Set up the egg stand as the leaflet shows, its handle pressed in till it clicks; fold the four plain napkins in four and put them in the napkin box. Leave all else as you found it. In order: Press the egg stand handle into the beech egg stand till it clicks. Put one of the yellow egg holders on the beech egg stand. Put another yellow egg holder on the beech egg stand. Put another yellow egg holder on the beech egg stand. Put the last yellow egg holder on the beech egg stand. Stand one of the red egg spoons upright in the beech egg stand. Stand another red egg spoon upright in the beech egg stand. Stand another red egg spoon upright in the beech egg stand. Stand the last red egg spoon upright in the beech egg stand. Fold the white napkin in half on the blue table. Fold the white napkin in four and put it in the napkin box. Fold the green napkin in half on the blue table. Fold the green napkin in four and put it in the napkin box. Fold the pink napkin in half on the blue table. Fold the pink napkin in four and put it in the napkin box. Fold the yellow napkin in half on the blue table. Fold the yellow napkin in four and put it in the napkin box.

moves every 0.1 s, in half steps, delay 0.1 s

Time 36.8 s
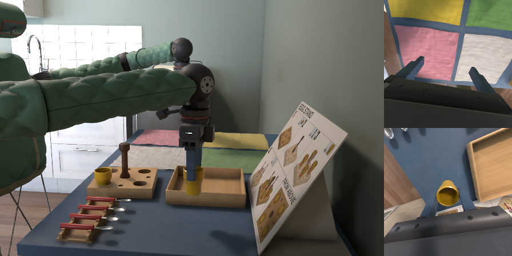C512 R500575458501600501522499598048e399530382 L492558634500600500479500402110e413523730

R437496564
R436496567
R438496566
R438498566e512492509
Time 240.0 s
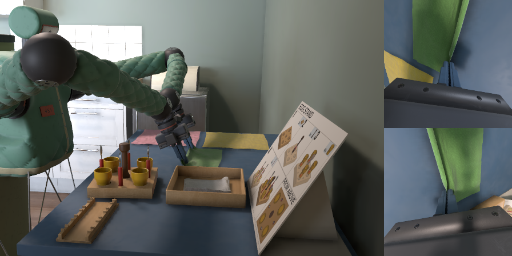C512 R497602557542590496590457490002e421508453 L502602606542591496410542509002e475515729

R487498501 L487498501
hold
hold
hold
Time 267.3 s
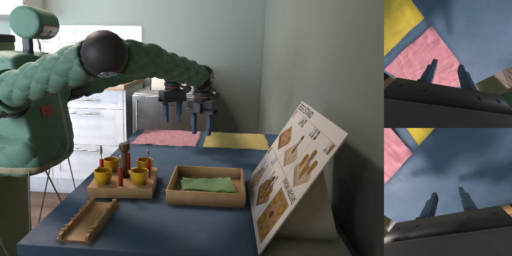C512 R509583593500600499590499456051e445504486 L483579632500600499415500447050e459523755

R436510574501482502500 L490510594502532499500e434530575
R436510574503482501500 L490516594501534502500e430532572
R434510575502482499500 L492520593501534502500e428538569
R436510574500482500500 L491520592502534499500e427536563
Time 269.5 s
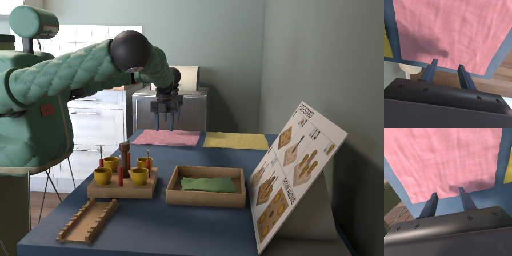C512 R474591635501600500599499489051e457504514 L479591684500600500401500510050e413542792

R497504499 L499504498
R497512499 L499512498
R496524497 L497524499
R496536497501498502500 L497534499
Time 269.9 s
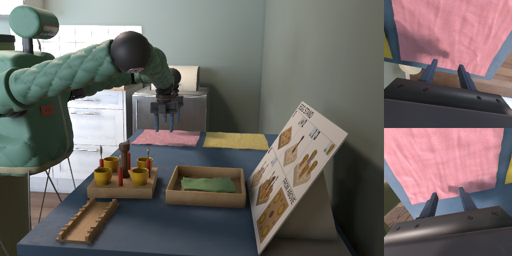C512 R474593635500600500599500489051e458506514 L479593684500600500401500510050e413542792

R496542497 L496542497
R498542496 L497540499503500501500
R499530498 L497528499
R497516499 L497516499
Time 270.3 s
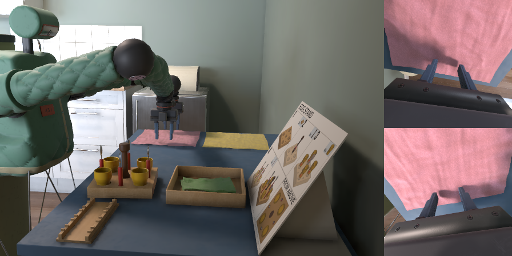C512 R474602635499600500600501490051e459511514 L479602685499600501401499510050e413544791

R497506499e504506511
hold
L499496498
hold
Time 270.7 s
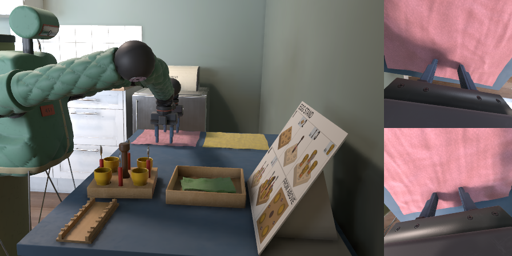C512 R474604635500600500600500490051e459511515 L479604685500600501401500510050e413544791

hold
R497498499 L497500499
R497500499 L497502499
R497504499 L497502499
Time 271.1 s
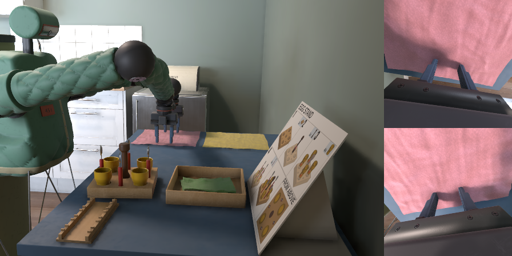C512 R474604635500600500600500490051e459511515 L479604685500600501401500510050e413544791

R496504497 L497502499
R496502497 L499502498
R499502498500500500497 L499504498
R499504498498500501509
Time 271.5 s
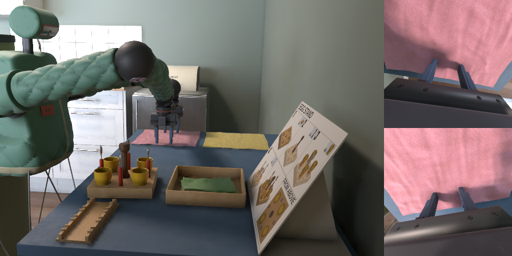C512 R473605635500600500600500490051e460511515 L479605685500600500401500510050e413544791

L497502499
hold
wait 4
R497502499500500500490 L497502499500500500490
R497502499500500500490 L497502499500500500490
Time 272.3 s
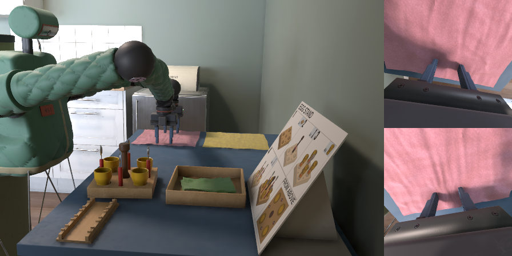C512 R474605635500600500600500490049e460511516 L479605685500600500401500510050e413545792

R497502499500500500490 L497502499500500500490
L499502498500500500503
R497502499500500500503
hold
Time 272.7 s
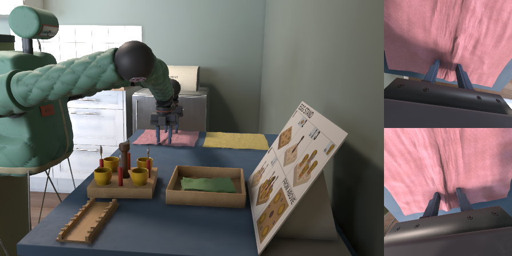C512 R474605635500600500600500490042e460511516 L479605685500600500401500510040e413545792

R499502498500500500490 L497500499500500500490
R499502498500500500490 L497500499500500500490
hold
R496502497500500500503 L498502496500500500503
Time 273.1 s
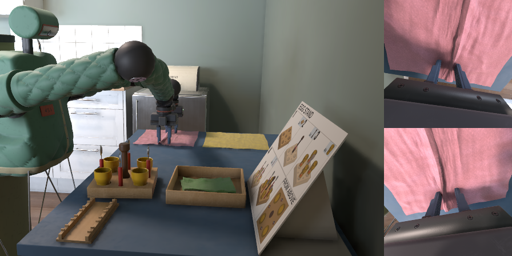C512 R474605635500600500600500490033e460511516 L479605685500600500401500510033e413545792

R496502497500500500495 L498502496500500500494
L497502499500500500490
L497502499500500500490
R497504499
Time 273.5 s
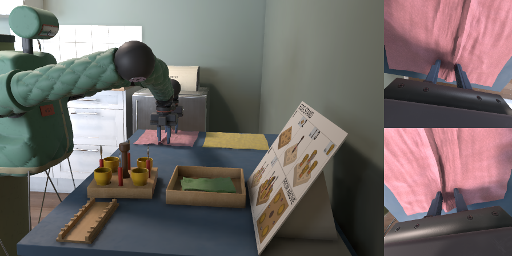C512 R474605635500600500600500490028e460511515 L479605685500600500400500510026e413545792

L499502498502500499503
hold
R499502498500500500492 L499500498500500500490
L497502499500500500490
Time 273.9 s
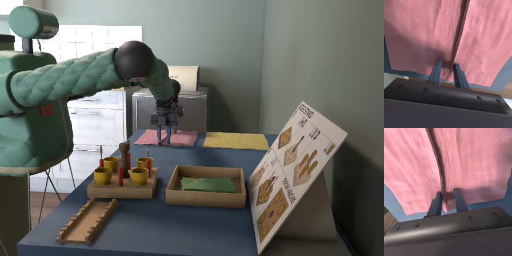C512 R474605635500600500600500490028e460511516 L479605685500600500401500510029e413545792

hold
hold
L499502498500500500503
hold
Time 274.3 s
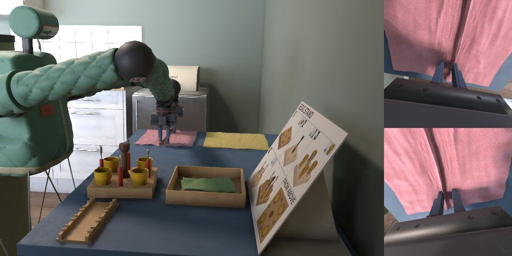C512 R474605635500600500600500490020e460511515 L479605685500600500401500510022e413545792

R497504499500500500492 L497500499500500500490
L497502499500500500490
L499502498500500500490
R496502497 L499502498500500500490
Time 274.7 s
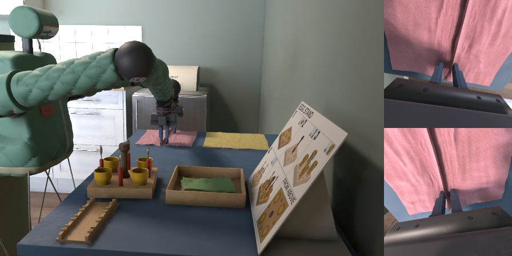C512 R474605635500600500600500490013e460511516 L479605685500600500401500510013e413545792

hold
hold
R499502498500500500493 L497500499500500500494
R499504498500500500493 L497502499500500500494
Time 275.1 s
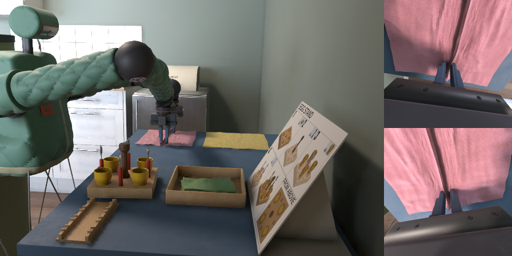C512 R474605635500600500600500491008e460511515 L479605685500600500401500510005e413545792

hold
R496502497 L497502499502500499495
hold
hold
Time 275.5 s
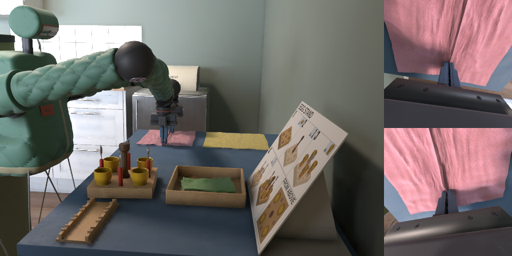C512 R474605635500600500600500491003e460511515 L479605685500600500401500510002e413545792

hold
L499500498
hold
L499502498
R496504497500500500495
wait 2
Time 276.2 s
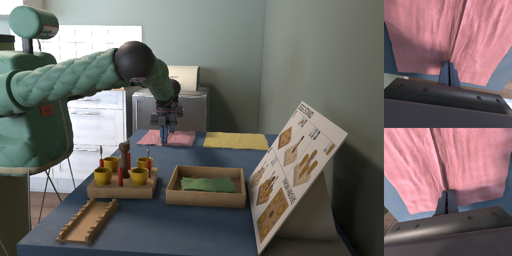C512 R474605635500600500600500491003e460511515 L479605684500600500401500510002e413545792

R499502498
hold
R498504496 L497500499
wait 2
R498496496 L499494498
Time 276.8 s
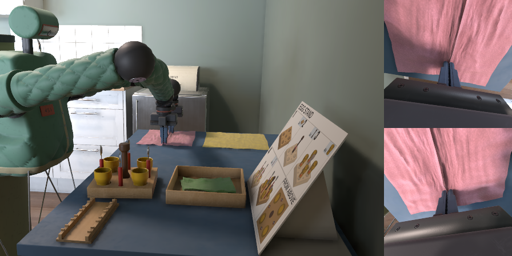C512 R474605635500600500600500491002e460511515 L479605684500600500401500510002e413545792

R499488498 L499484498
R497470499 L499468498
R496452497 L497452499
R496440497 L496440497
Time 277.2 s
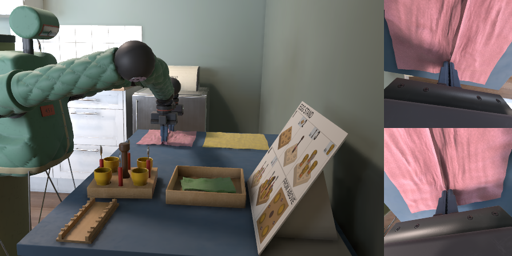C512 R474601635500600500600500490002e459509514 L479601684500600500401500510002e413544792

R497436499 L498434496501500502500
R498434496498502501500 L499434494
R499434494 L498434492
R499434489e488472495 L496434489
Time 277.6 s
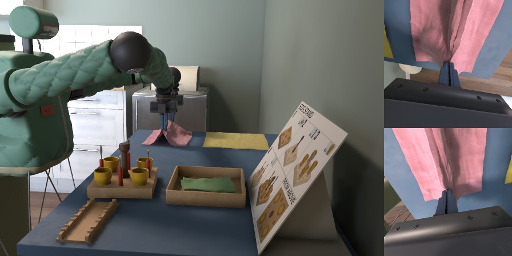C512 R474587634500600500599500490002e456502513 L479587684500600501401499510002e415541791

R496436484e486472487 L496436484
R495438478e486478483 L495438478500500500500
R494448472e487486477 L494448472
R494458460e484490467 L494460460
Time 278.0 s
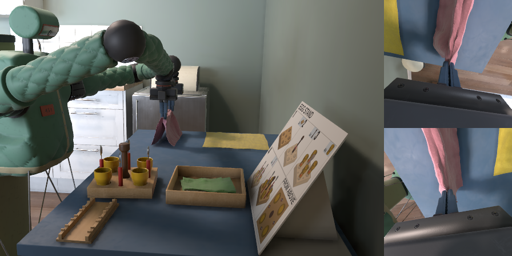C512 R473575631500600499599500490002e452496508 L478574680500600500401500510002e420537788

R492470452e482494459 L494470451
R491480441 L491478441e550476470
R490484437 L490482437e552474467
R489486435 L491486434e554478466
